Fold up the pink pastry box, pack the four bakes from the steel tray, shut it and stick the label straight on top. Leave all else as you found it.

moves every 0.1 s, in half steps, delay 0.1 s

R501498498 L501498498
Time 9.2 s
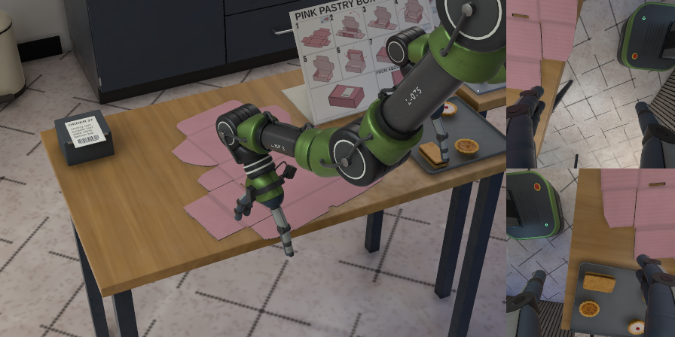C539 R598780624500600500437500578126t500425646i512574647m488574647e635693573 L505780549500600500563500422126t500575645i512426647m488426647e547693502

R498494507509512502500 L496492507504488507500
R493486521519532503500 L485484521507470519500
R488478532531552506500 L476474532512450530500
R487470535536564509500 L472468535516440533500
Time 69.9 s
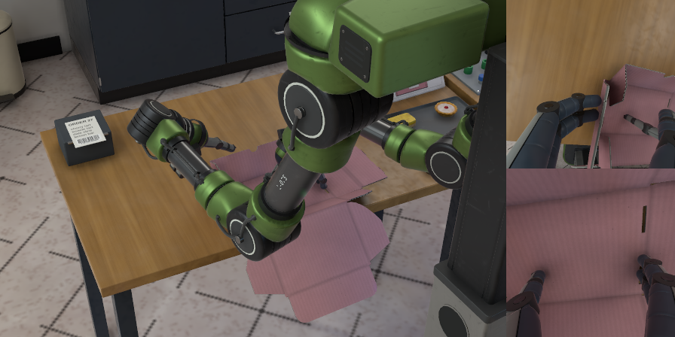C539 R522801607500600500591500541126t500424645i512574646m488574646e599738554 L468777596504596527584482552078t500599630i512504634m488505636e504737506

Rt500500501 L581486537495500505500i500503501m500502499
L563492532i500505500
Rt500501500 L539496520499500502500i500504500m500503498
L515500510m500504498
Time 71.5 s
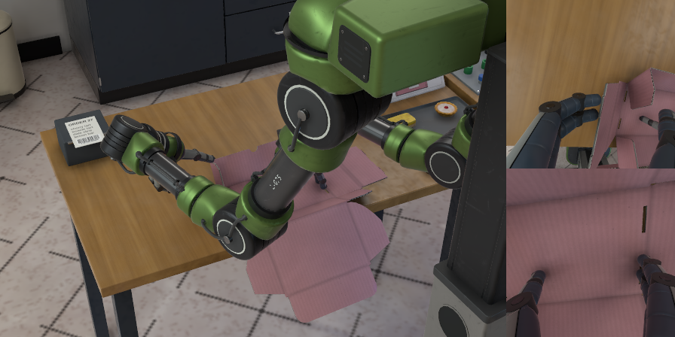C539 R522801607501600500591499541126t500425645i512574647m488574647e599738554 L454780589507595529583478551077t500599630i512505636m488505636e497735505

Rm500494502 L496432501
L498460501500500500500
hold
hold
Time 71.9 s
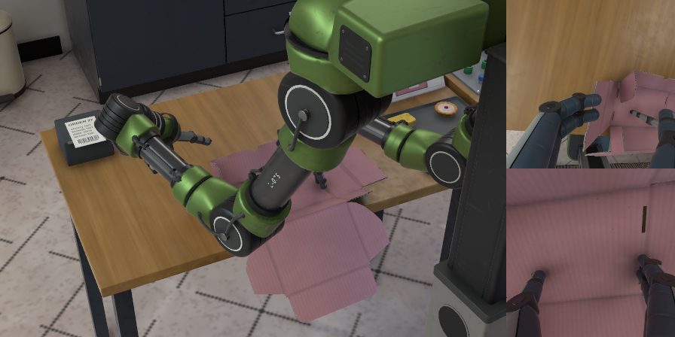C539 R522801607501600500591499541126t500424645i512574646m488574647e599738554 L453768589507595529583478551077t500599630i512505636m488505636e496734506

Rt500502501m500494502
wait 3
L499502502
hold
hold
L501502502
hold
Ri500493503
R502516499 L505500503498502501500t500483511i500469510m500469510
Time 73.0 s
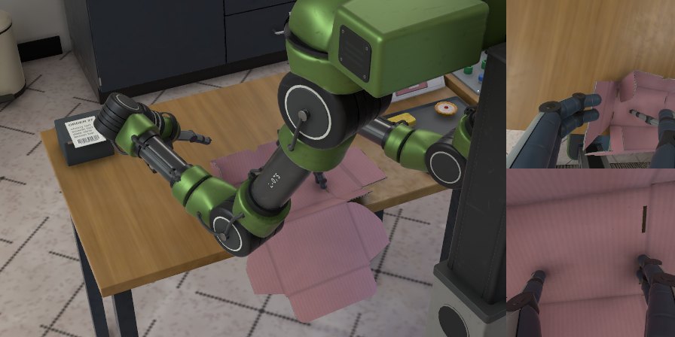C539 R522801607500600500591500541126t500425645i512574646m488574646e599738554 L453768589507595529583478551077t500599630i512505636m488505636e496734506

R502494499 L515492500495504504500t500462516i500446512m500446512
R502466499 L527486499490508507500t500474513i500434508m500434508
R502438499t500503501m500494502 L540480493484510511500t500490506i500450503m500450503
R507416502t500501500i500499500m500500501 L550478492482510511500i500470498m500470498
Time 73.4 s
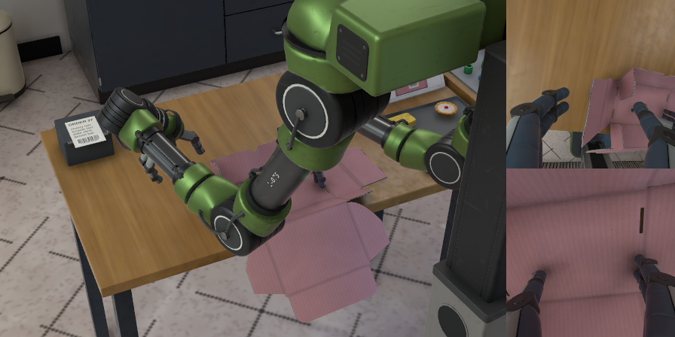C539 R522799607500600500591500541126t500426646i512569649m488570648e600738554 L455767589506597525585482550102t500570645i512451649m488451649e497734506

R521410515t500499500i500505498m500504499 L560480491484510511500i500483498m500483498
R540414541500498500500t500498499m500505498 L572490498486508508500t500501500i500491498m500491498
R565420575i500505498 L595504513485506504500
R582430606 L620516527482504503500
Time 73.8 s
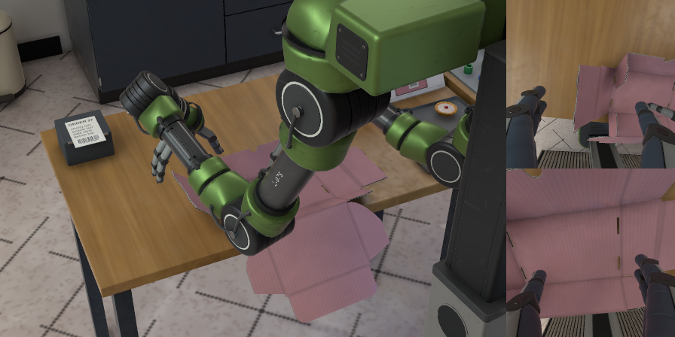C539 R526784611500600500591500542126t500425646i512572647m488572647e600738555 L466764588501599516588492546126t500575645i512427647m488427647e501735507

R590450620499498498500 L642526539482504501500
R584470630502498493500 L654534546484504500500i500499500m500499500
R572492638505504482500 L654542546485504500500
R557506650512508470500 L641548544488504501500
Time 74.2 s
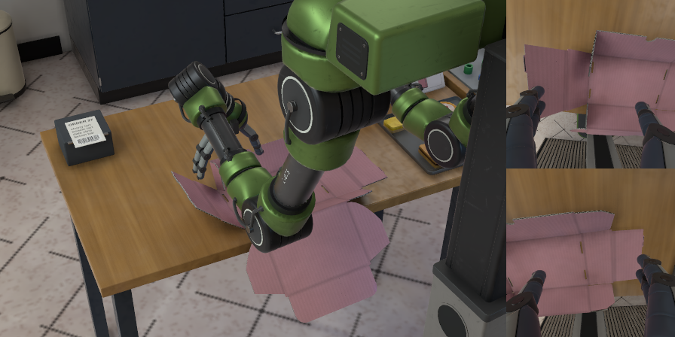C539 R542776635503600501591497542126t500425645i512574647m488574647e600733569 L493770596500600504590498544126t500575645i512426647m488426647e512737510

R544516658519514455500 L612552535492502500500
R533518653521514450500 L580560527
R525516632520514453500 L551576519499500498500
R515512600517510464500 L532590510
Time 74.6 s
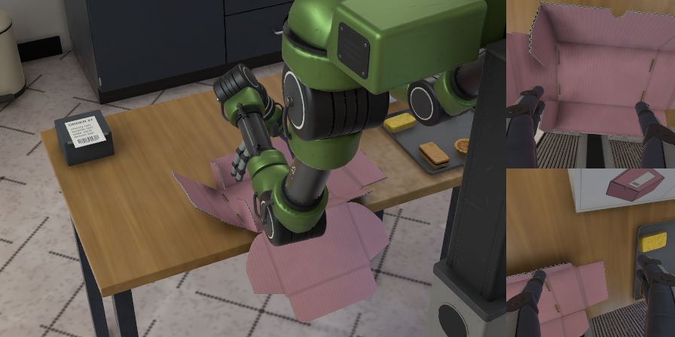C539 R548779659526596508590473535126t500425645i512574647m488574647e594722583 L508779601499600500590501544126t500575645i512426647m488426647e516737512

R509506556512506478500 L518596505
L511590501
L506578500
L503566497
